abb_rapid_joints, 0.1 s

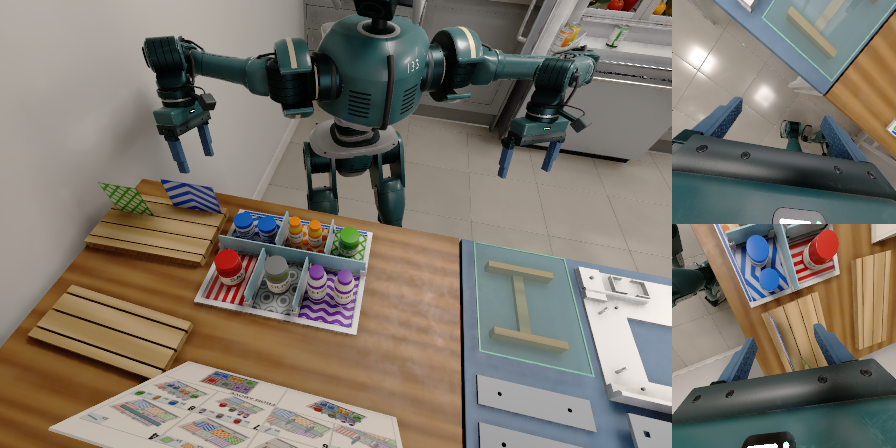R joints 97 127 -64 134 -73 98 -51, 205 -458 209, 29 0 -96, 83 -50 25, 79. L joints 91 78 -68 135 92 -96 57, 356 292 185, 30 0 -95, 1 -100 0, 110. Torso joints 363. Base. Camera 831 -300 710, -60 16 -78, 22 97 3
T_ROB_R: MoveAbsJ [96.7,127.4,-64.4,133.9,-73.1,98.3,-51.0], vmax, fine, tool0;
T_ROB_R: g_MoveTo 79.5;
T_ROB_L: MoveAbsJ [90.9,78.3,-68.3,135.2,91.7,-96.4,56.7], vmax, fine, tool0;
T_ROB_L: g_MoveTo 110.0;
Set_torso [363.4];
Set_base [0.0,0.0,0.0];

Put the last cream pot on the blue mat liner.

Stop;
